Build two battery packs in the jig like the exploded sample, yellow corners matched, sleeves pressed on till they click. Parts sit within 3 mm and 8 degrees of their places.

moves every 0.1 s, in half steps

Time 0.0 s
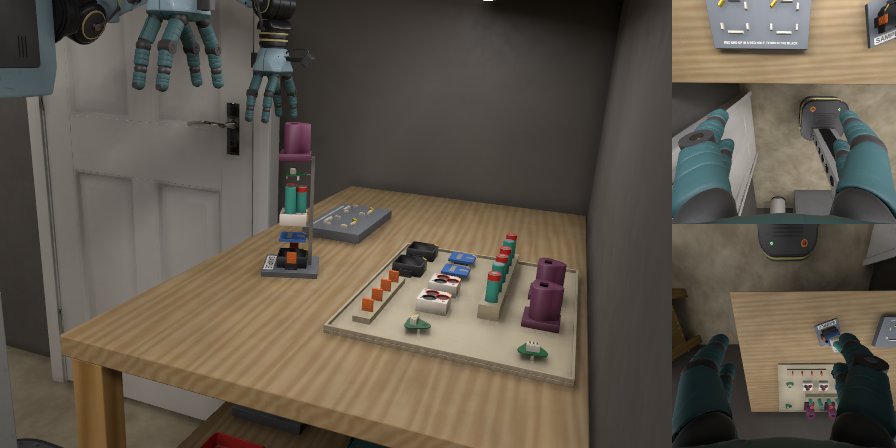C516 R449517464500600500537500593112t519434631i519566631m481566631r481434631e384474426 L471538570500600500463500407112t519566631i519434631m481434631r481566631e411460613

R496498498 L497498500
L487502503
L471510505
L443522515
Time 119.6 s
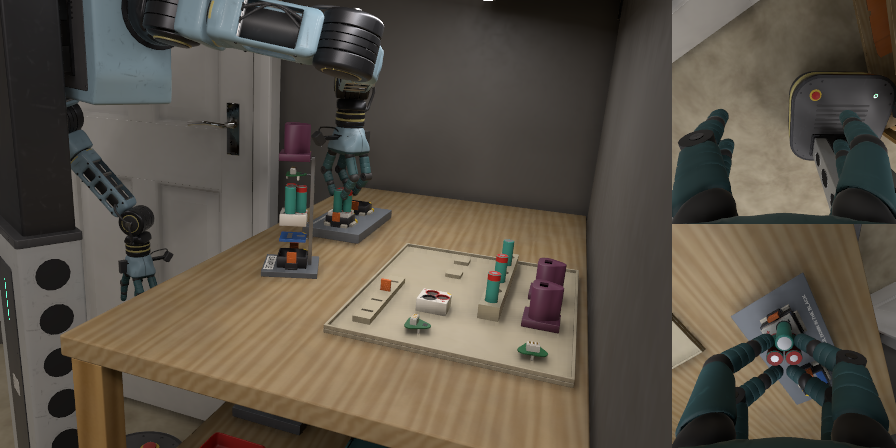C516 R511574555499600501436499577021t519482630i519519631m481511628r481491628e507503480 L384666606500600500564500423112t519566631i519434631m481434631r481566631e338550611

R503468487500496500500t500499500i500501500m500506502r500492502
R517460463500490500500m500507502r500492502
R531460434500484500500m500506502r500494502
R548472400500480500500t500499501r500496502
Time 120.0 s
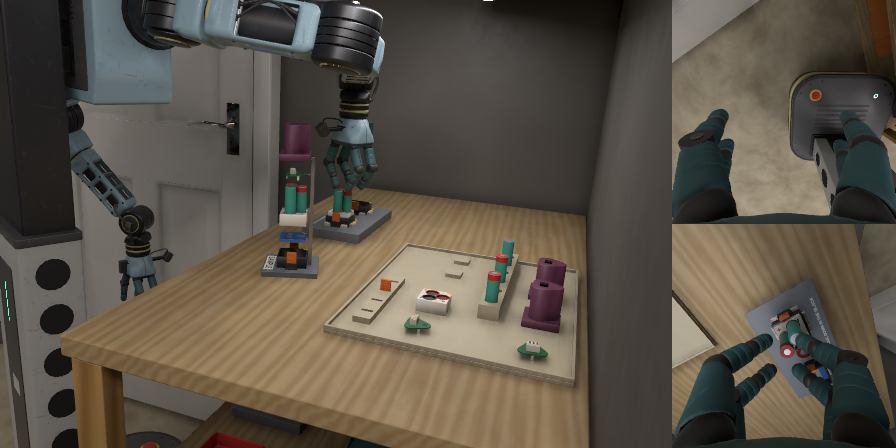C516 R513570552499600501434499575022t519481630i519520631m481516630r481484630e506501475 L384666607500600500564500423112t519566631i519434631m481434631r481566631e338550611

R556484375500480500500r500497501
R558494361499478498500
R553496355499478498500
R546498353499478498500
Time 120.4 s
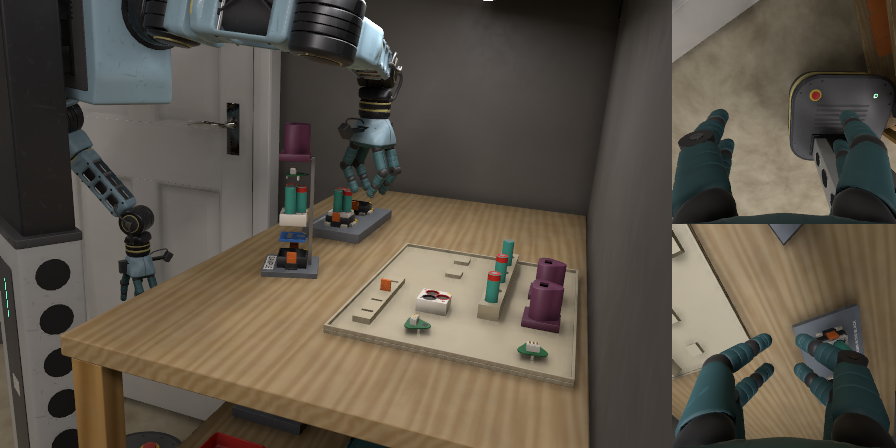C516 R523567529499600501424498565023t519480631i519520631m481519631r481480631e498497457 L384666606500600500564500423112t519566631i519434631m481434631r481566631e338550611

R539498351499480498500
R528498347499480498500
R518500347499480498500
R509502346497478500500m500501500e415478430
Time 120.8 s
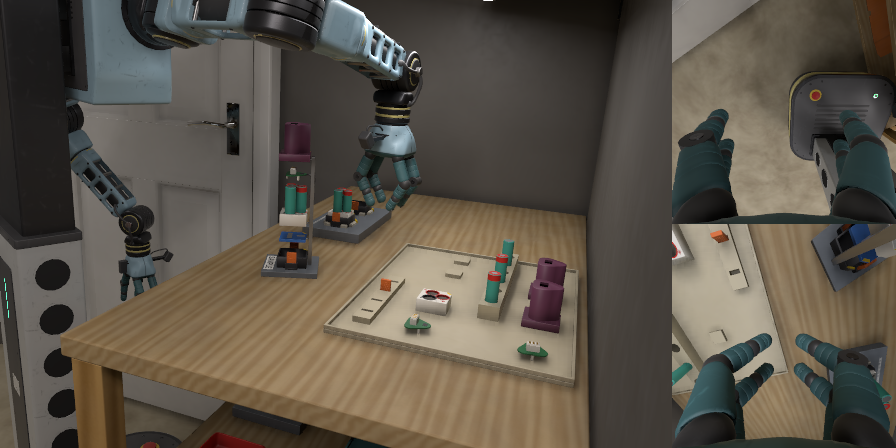C516 R528567503499600502417498556023t519480631i519520631m481519631r481480631e485493443 L384666606500600500564500423112t519566631i519434631m481434631r481566631e338551611

R502510347497478500500e415480440
R498530358497478500500e425484452
R495550373499478498500e442490467
R493568405499478498500
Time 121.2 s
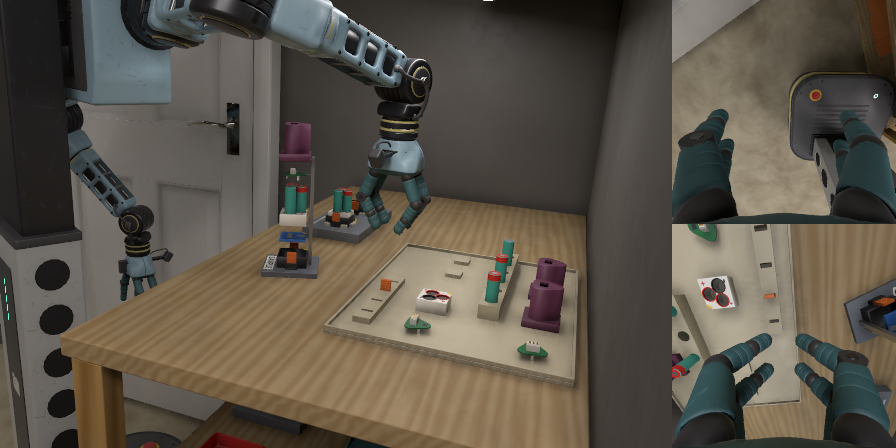C516 R528571479499600501411499545023t519480631i519520631m481520631r481480631e472490435 L384666606500600500564500423112t519566631i519434631m481434631r481566631e338551611

R494576438499480498500
R495566468497486500500
R497550487
R497528497499496498500
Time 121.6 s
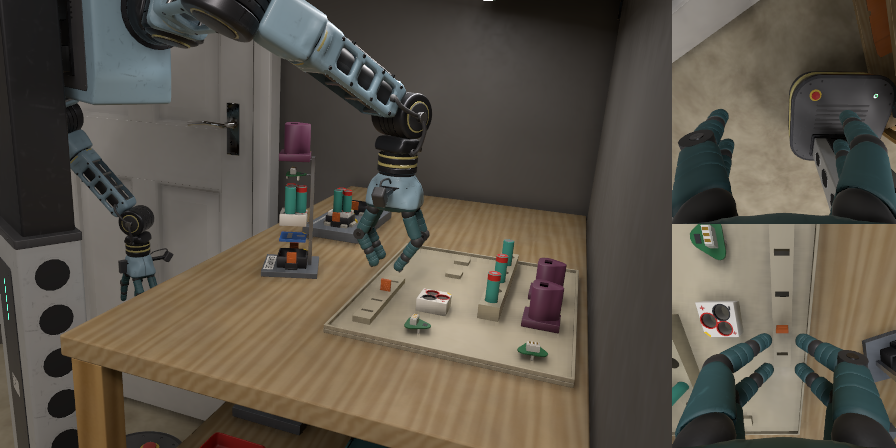C516 R528583471499600500407499537023t519480631i519520631m481520631r481480631e472490435 L384666606500600500564500423112t519566631i519434631m481434631r481566631e338550611

hold
hold
R498500501
hold
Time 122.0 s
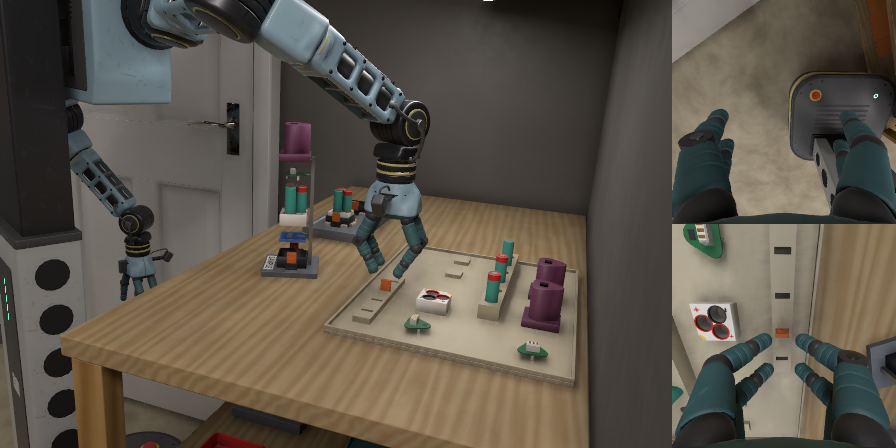C516 R528584471500600500407500536023t519480631i519520631m481520631r481480631e473490435 L384666606500600500564500423112t519566631i519434631m481434631r481566631e338550611

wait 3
R498498501
hold
hold
R500504503500502500500
R501510502500504500500
R500518500
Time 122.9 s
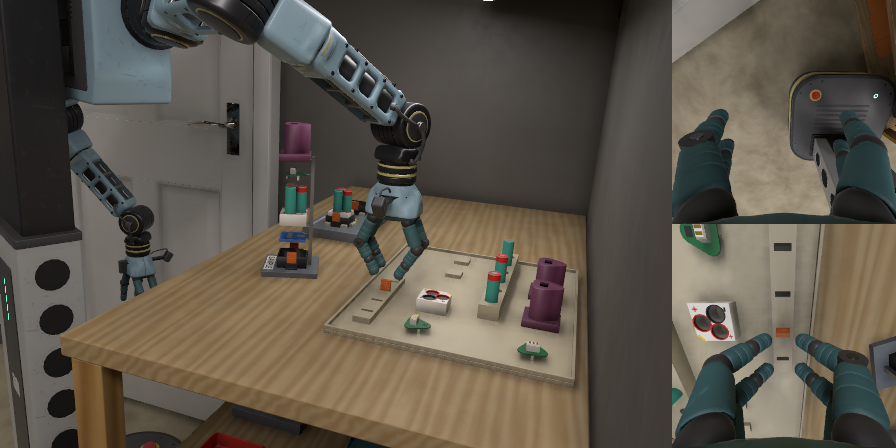C516 R528586471500600500407500537023t519480631i519520631m481520631r481480631e474490435 L384666606500600500564500423112t519566631i519434631m481434631r481566631e338550611

R500520500499504498500
R498516501
R498510501t500506499i500496500m500496500r500504500
R497506500500500500500
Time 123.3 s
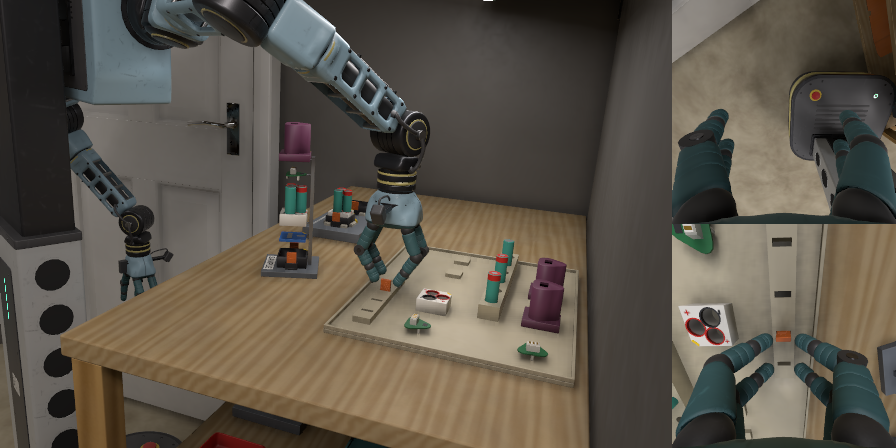C516 R528588471500600500408500538019t519483631i519518631m481519631r481482631e475491436 L384666606500600500564500423112t519566631i519434631m481434631r481566631e338550611

R497504500t500505500i500496500r500504500
Rt500504500i500496500m500496500r500504500
R498496501i500496500m500496500r500504500
R498480501t500499500i500501500
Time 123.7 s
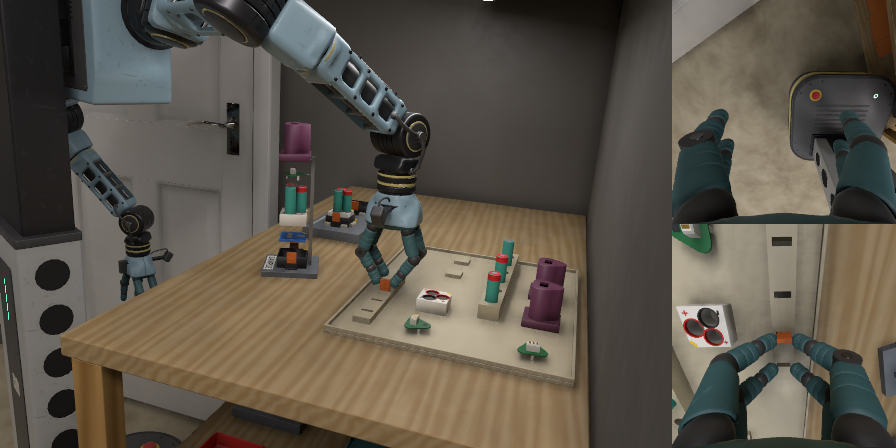C516 R528588471500600500408500538013t519486631i519516631m481514631r481486631e475491436 L384666606500600500564500423112t519566631i519434631m481434631r481566631e338550611

R498458504t500503499i500496499m500497499r500503499
R498436522499500498500t500506497i500491496m500493497r500507497
R498422548t500509496i500487494m500490495r500510495
R499428591499500496500i500487495m500492496
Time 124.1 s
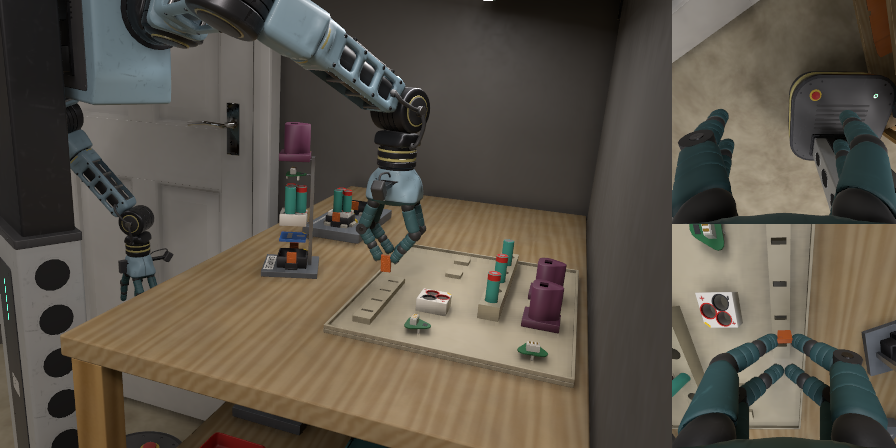C516 R528580474501600499408501538011t519487630i519515630m481508628r481492629e473490435 L384666606500600500564500423112t519566631i519434631m481434631r481566631e338550611

R500446628499500496500m500495498r500506498
R501468654499500496500
R499484665499500496500
R496494667499500496500
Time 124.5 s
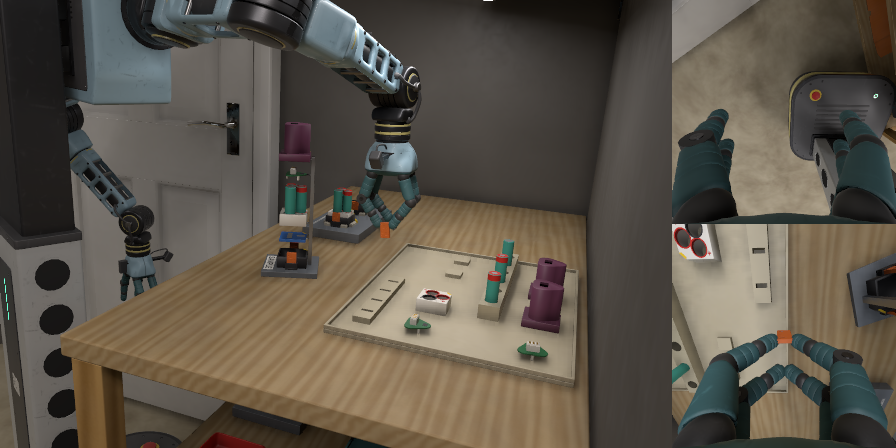C516 R529573500503600498408504538011t519487630i519515630m481507628r481494628e483492441 L384666606500600500564500423112t519566631i519434631m481434631r481566631e338550611

R495498669499500496500
R493498670499500496500
R490498670499500496500e582524621
R489498668499500493500
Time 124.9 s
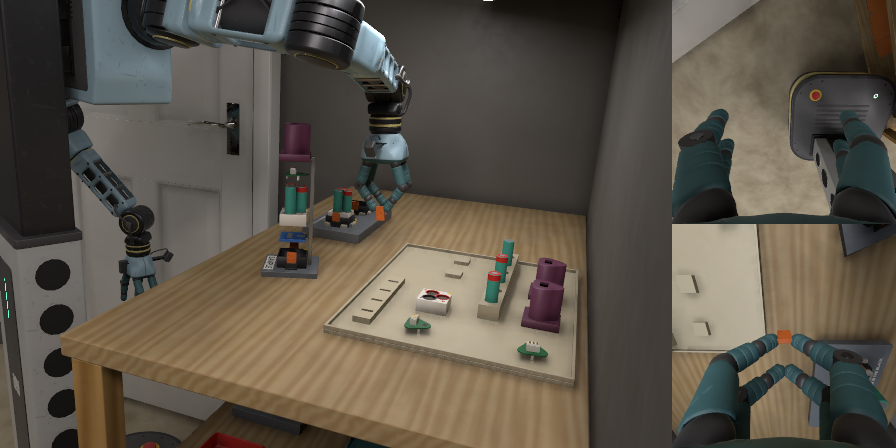C516 R529573529505600497408506538011t519487630i519515630m481507628r481494628e499498459 L385666606500600500564500423112t519566631i519434631m481434631r481566631e338550611

R488496667
R485498666499500493500
R483496667
R482498666501498494500
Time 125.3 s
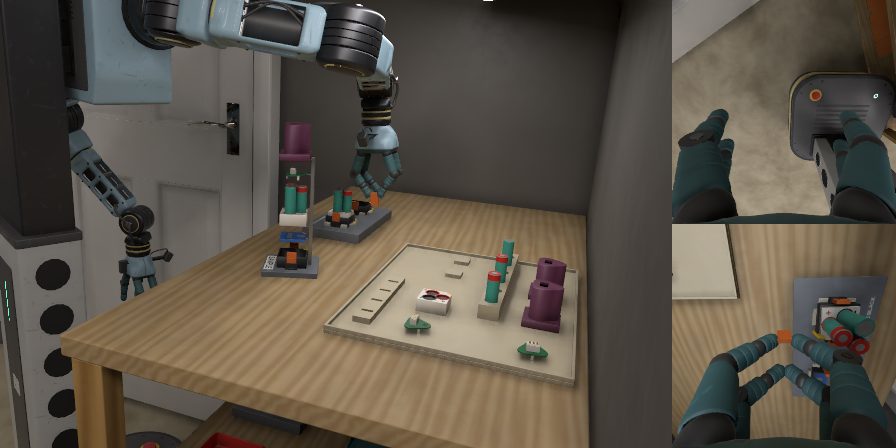C516 R528573553508600495408509538011t519487630i519515630m481507628r481494628e508501483 L384666606500600500564500423112t519566631i519434631m481434631r481566631e338550611

R482498666501498494500
R481500662501498494500
R479502653501500494500e473508655
R482514628501500494500
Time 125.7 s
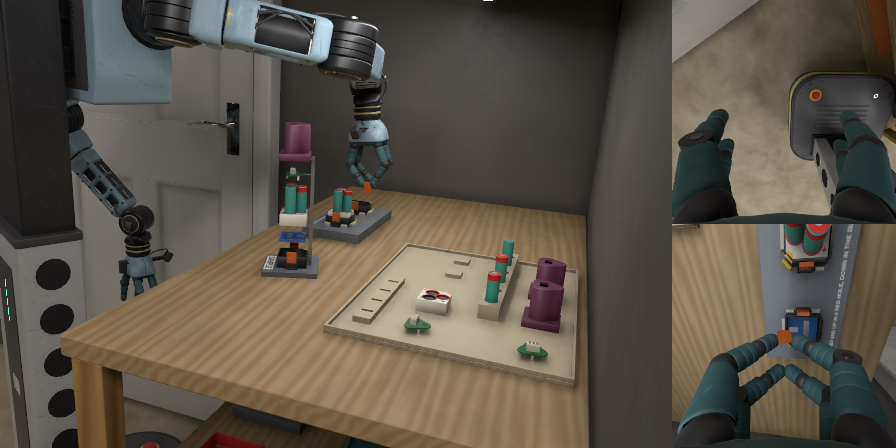C516 R525573583511599494408512538011t519487630i519515630m481507628r481494628e507504509 L384666607500600500564500423112t519566631i519434631m481434631r481566631e338550611

R487528595501500494500
R492538557
R497540525
R501530504
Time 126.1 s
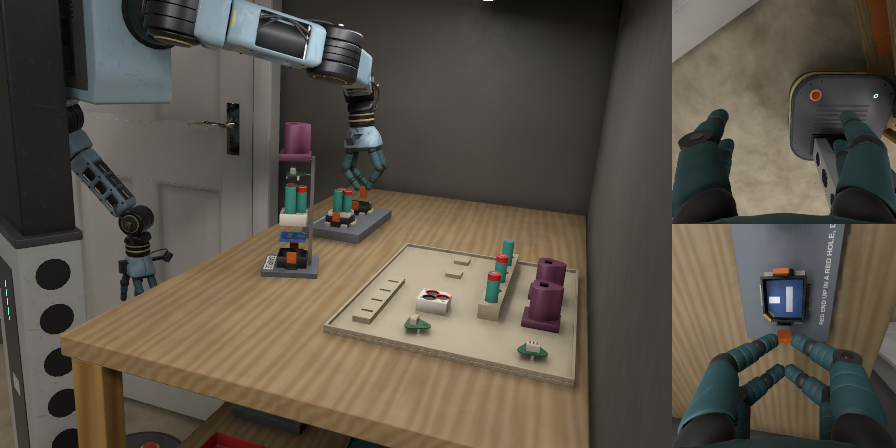C516 R524579594512599494408514538011t519487630i519515630m481507628r481494628e502507523 L384666607500600500564500423112t519566631i519434631m481434631r481566631e338550611

hold
hold
hold
hold
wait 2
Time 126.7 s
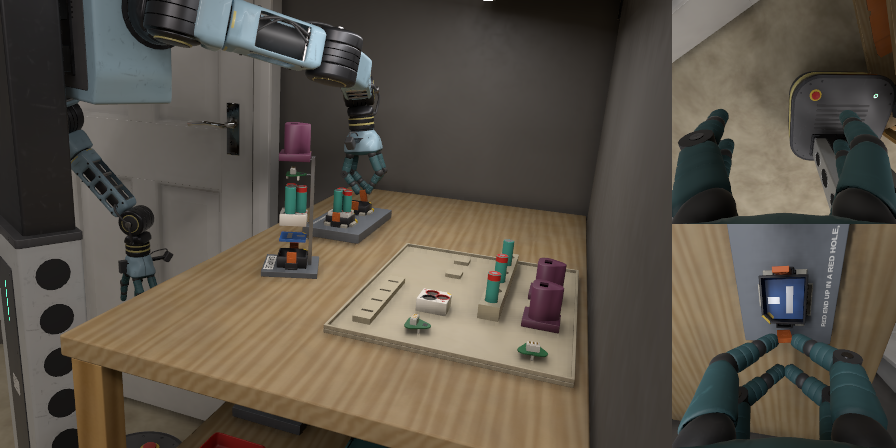C516 R524581593513599495408514538011t519487630i519515630m481507628r481494628e502508523 L384666607500600500564500423112t519566631i519434631m481434631r481566631e338550611

R499498496
hold
R499498496
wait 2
R499500496
R498500491500502503500
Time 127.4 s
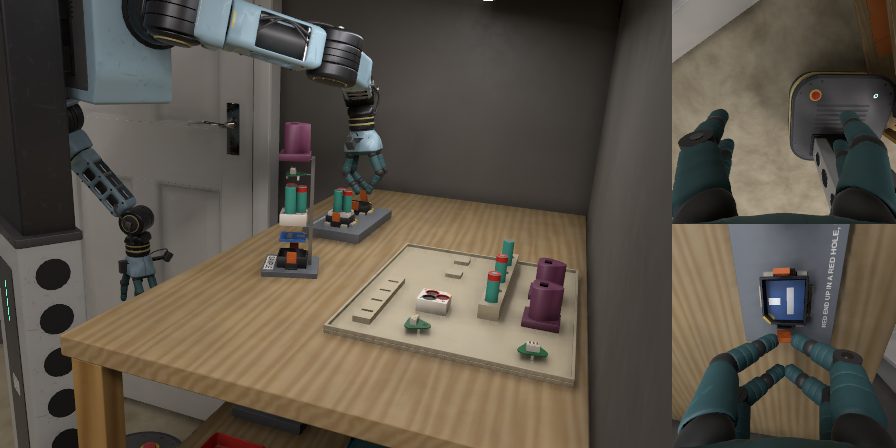C516 R524581593513599495408514538011t519487630i519515630m481507628r481494628e502508523 L384666607500600500564500423112t519566631i519434631m481434631r481566631e338550611

R497500487
R496500488
R497502490
R498504494
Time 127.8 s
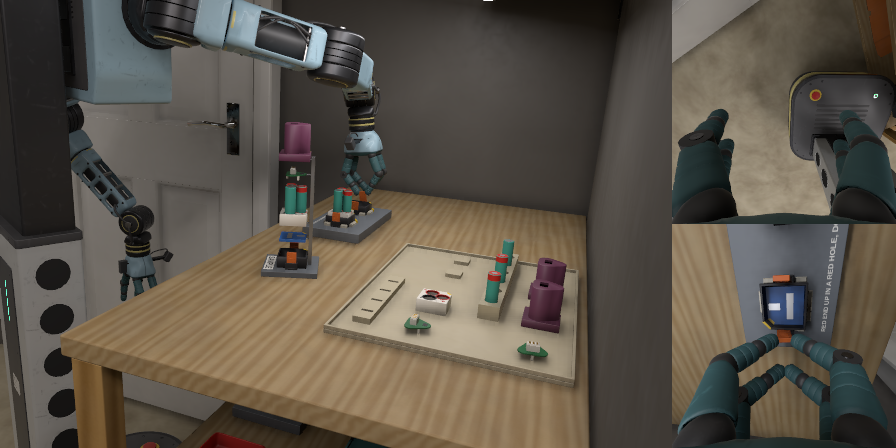C516 R524581592511599494409513538011t519487630i519515630m481507628r481494628e503508522 L384666607500600500564500423112t519566631i519434631m481434631r481566631e338550611

R497506497t500507498i500487495
R497504500
R497504500501500504500
R502502499506500513500
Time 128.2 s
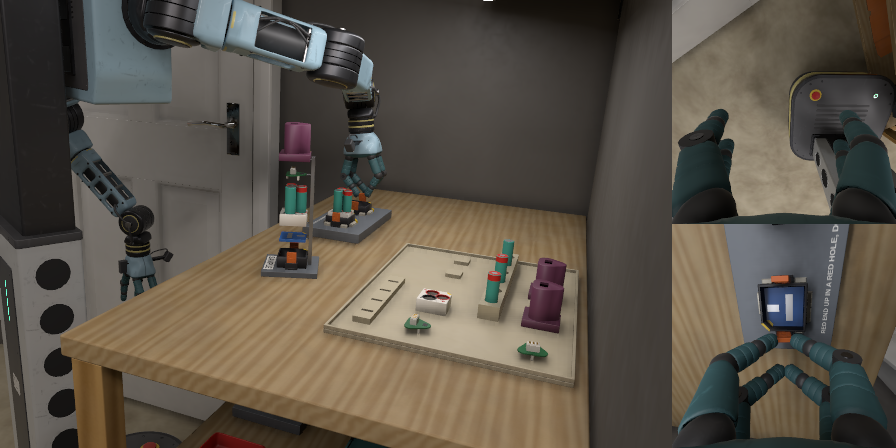C516 R524582592511599494409512538011t519487631i519514630m481507628r481494628e503509522 L384666607500600500564500423112t519566631i519434631m481434631r481566631e338550611

R505502496508500519500
R509502495509500521500
R506502495508500517500
hold
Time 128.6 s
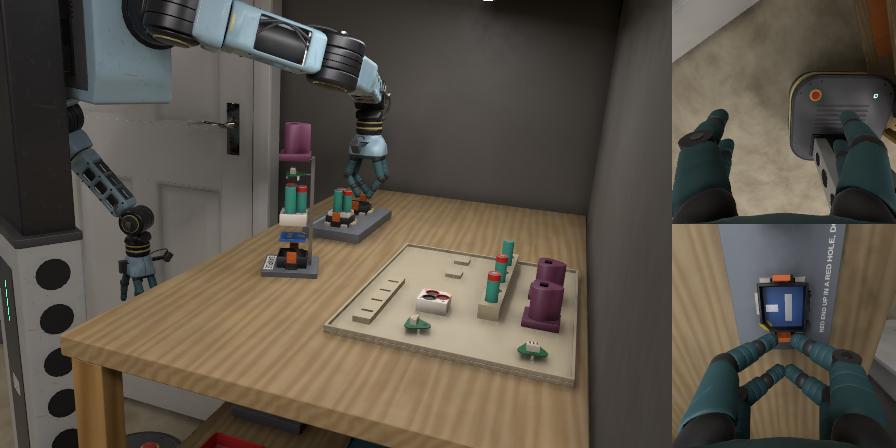C516 R525582591500600499408500539011t519487631i519514630m481507628r481494628e503510520 L384666607500600500564500423112t519566631i519434631m481434631r481566631e338550611

hold
hold
hold
hold
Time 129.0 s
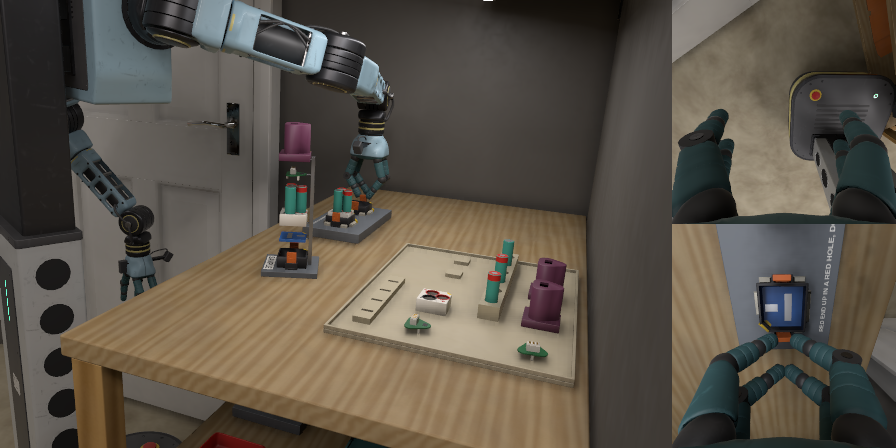C516 R525583591499600500408499539011t519487631i519514630m481507628r481494628e503510520 L384666607500600500564500423112t519566631i519434631m481434631r481566631e338550611

R500500497t500505499i500493498m500498499r500502499
Rt500501500i500499500m500499500r500501500
Rt500498500i500502500m500502500r500498500
R499500498t500496499i500504499m500504500r500496500
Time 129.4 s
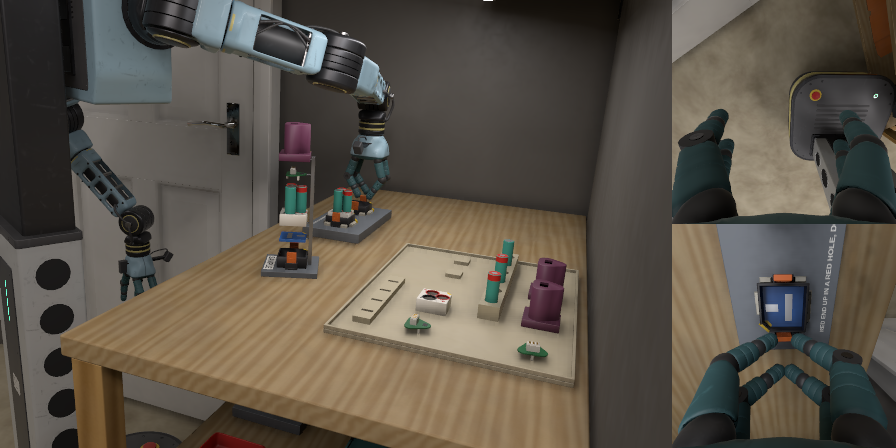C516 R525583591499600500408499539013t519486631i519516631m481508628r481493628e503510520 L384666607500600500564500423112t519566631i519434631m481434631r481566631e338550611

Rt500495499i500504499m500505500r500495500
R499498498i500503500r500495500
R499484493t500498501i500501501m500506502r500493502
R501470482t500494501i500506501m500511502r500487502
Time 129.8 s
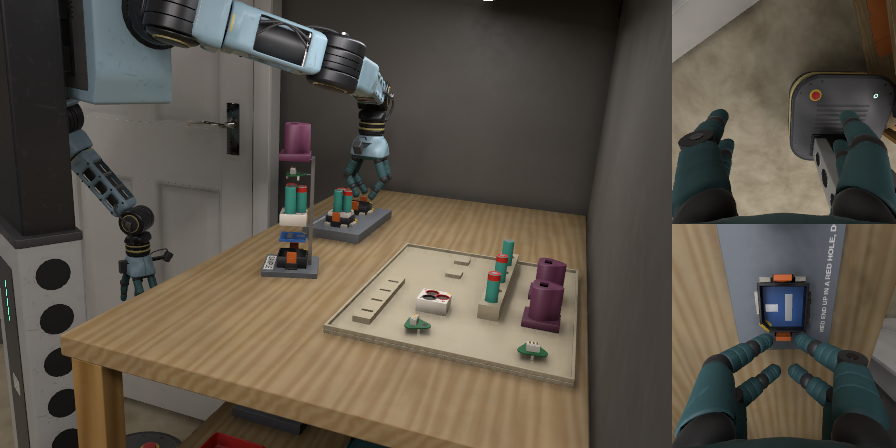C516 R525583591499600500408499539021t519481630i519519630m481512628r481489628e503510520 L384666607500600500564500423112t519566631i519434631m481434631r481566631e338550611

R507466451t500484500i500515500m500521502r500478502
R512472416i500515500
R517482381i500511500m500513501e531478385
R521492357
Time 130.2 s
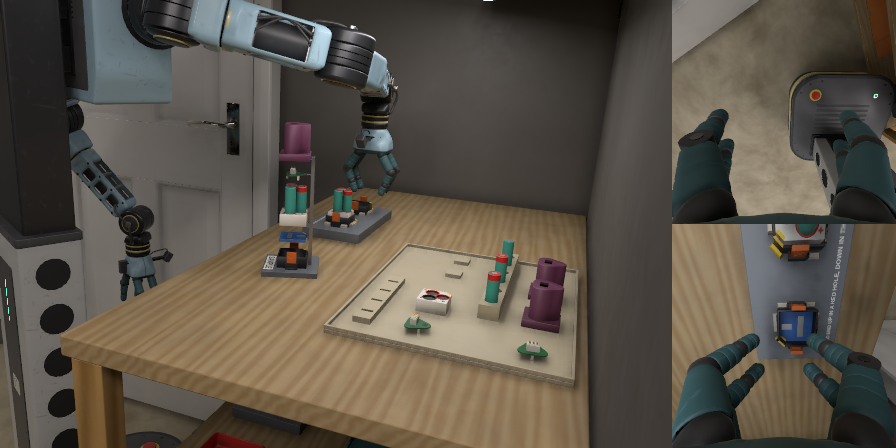C516 R526578580499600500408499539050t519466631i519533631m481532631r481468631e507507507 L384666607500600500564500423112t519566631i519434631m481434631r481566631e338550611

R523498343498500501500
R522500339
R522500339m500501500
R522500339
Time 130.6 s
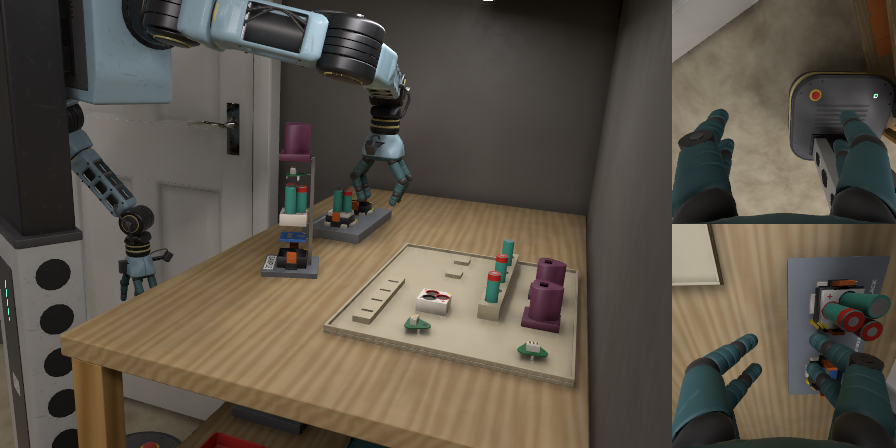C516 R530577555499600501408499539053t519465631i519534631m481534631r481466631e508504483 L384666606500600500564500423112t519566631i519434631m481434631r481566631e338550611

R522500339
R523500337
R523500337
R523498340499498498500
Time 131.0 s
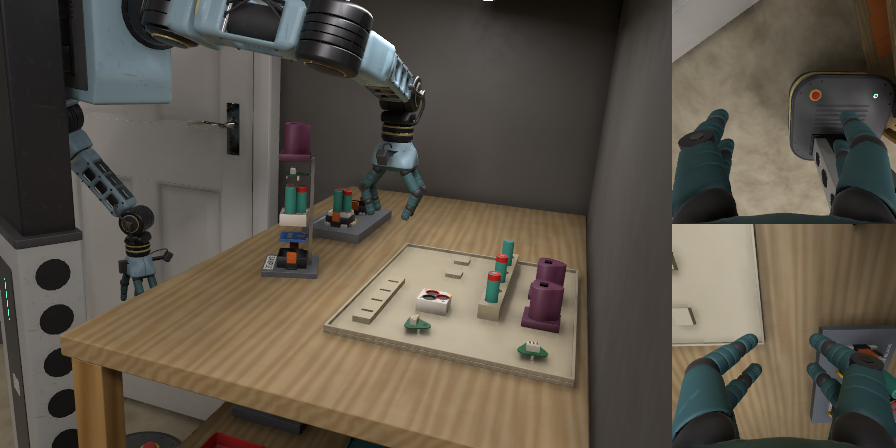C516 R534577528499600501408499539053t519465631i519534631m481534631r481466631e501501462 L384666606500600500564500423112t519566631i519434631m481434631r481566631e338550611

R523498340
R521498342
R523498340
R523498340
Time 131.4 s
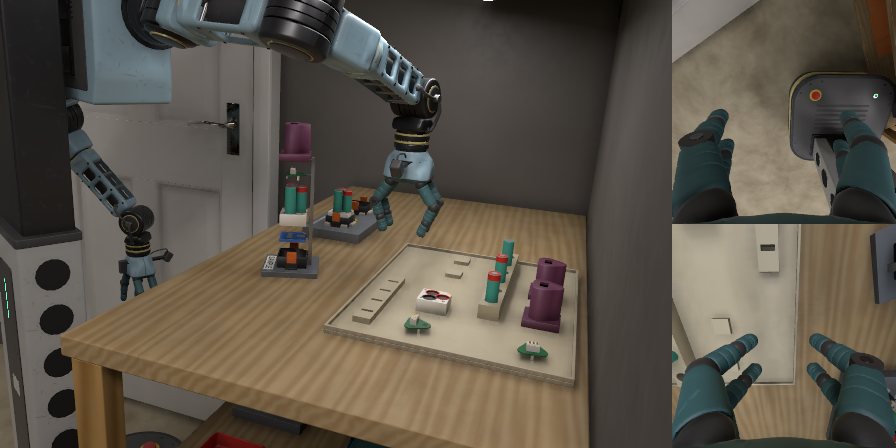C516 R537577501500600501407499538053t519465631i519534631m481534631r481466631e490495448 L384666606500600500564500423112t519566631i519434631m481434631r481566631e338550611

R523498340
R521500342e447480453
R521504344
R519510351
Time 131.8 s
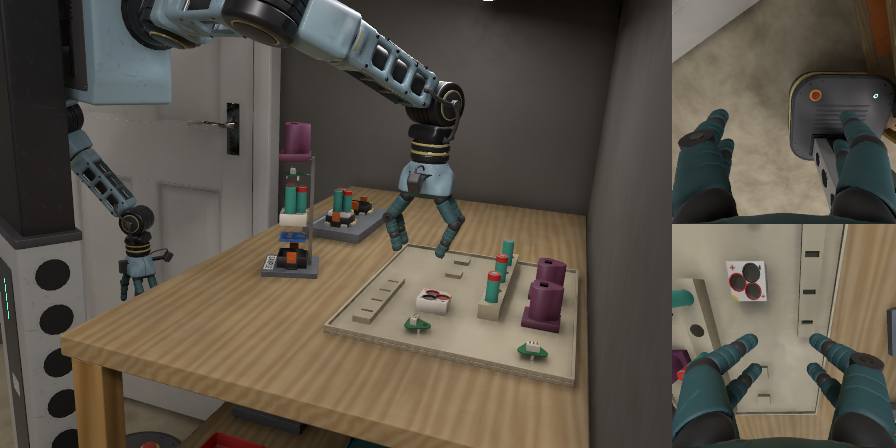C516 R541577478499600501407499538053t519465631i519534631m481534631r481466631e481491440 L385666606500600500564500423112t519566631i519434631m481434631r481566631e338551611

R516522374499500498500
R512536400
R508540440
R503538469
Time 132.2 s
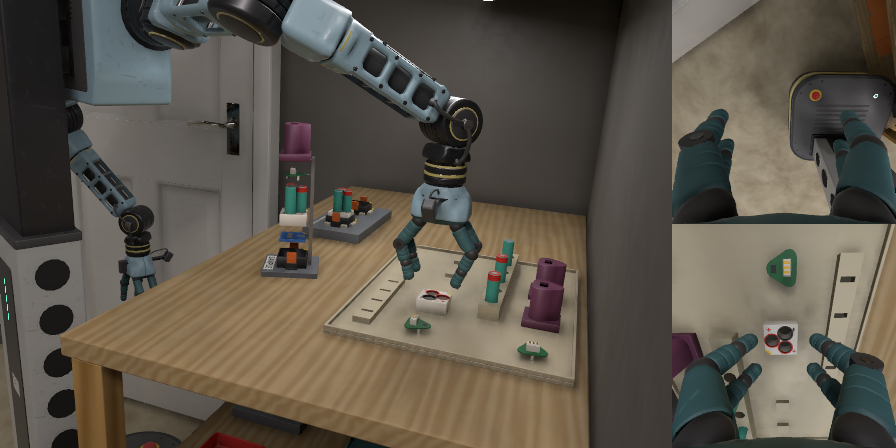C516 R543582458500600501407499538053t519465631i519534631m481534631r481466631e479491438 L384666606500600500564500423112t519566631i519434631m481434631r481566631e337551612

R500526490
hold
hold
hold
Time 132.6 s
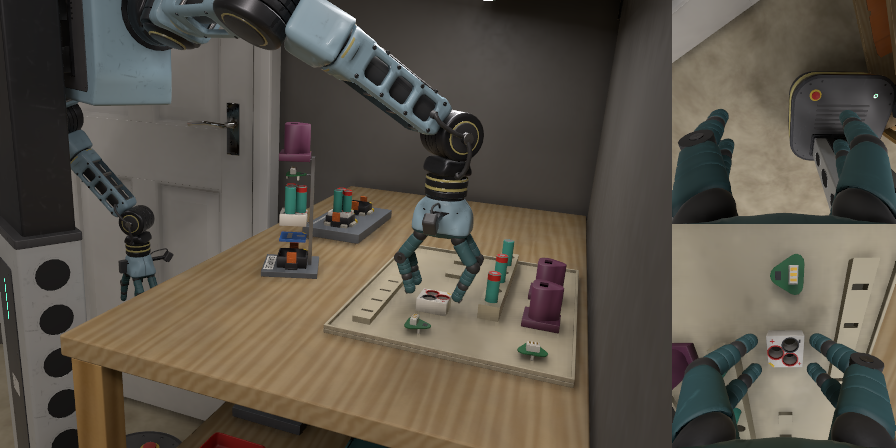C516 R544586455500600500407500538053t519465631i519534631m481534631r481466631e480492439 L384666606500600500564500423112t519566631i519434631m481434631r481566631e337551612

hold
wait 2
R495498504
hold
hold
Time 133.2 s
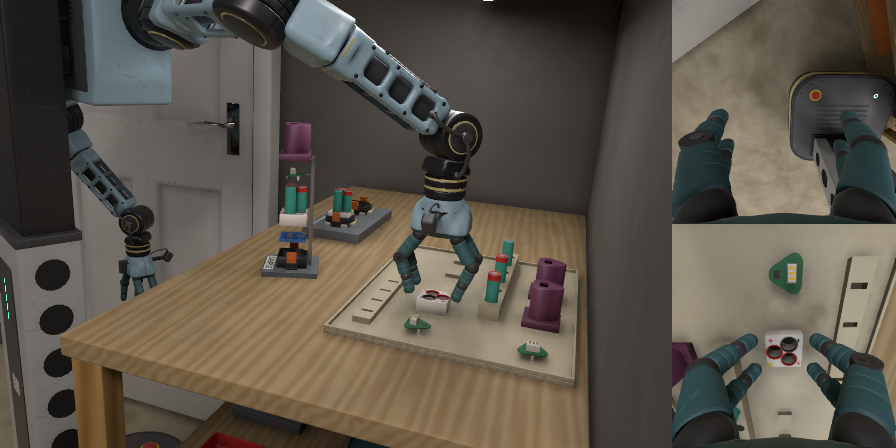C516 R543586456500600500407500538053t519465631i519534631m481534631r481466631e480491439 L384666606500600500564500423112t519566631i519434631m481434631r481566631e337551612

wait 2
R498504501
R498510501
R498516501
R497518503
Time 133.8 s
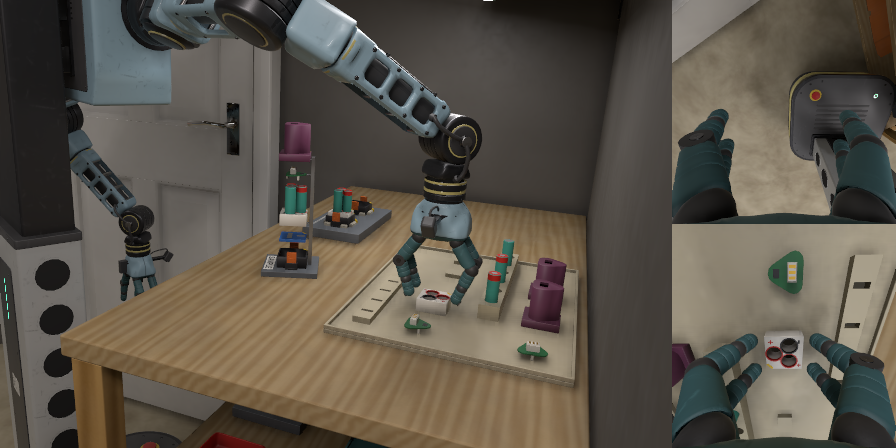C516 R544587456500600500407500538053t519465631i519534631m481534631r481466631e481492440 L384666606500600500564500423112t519566631i519434631m481434631r481566631e337551612

R498514501
R498510501t500505500i500495500m500495500r500505500
R497506500
Rt500505500i500495500m500495500
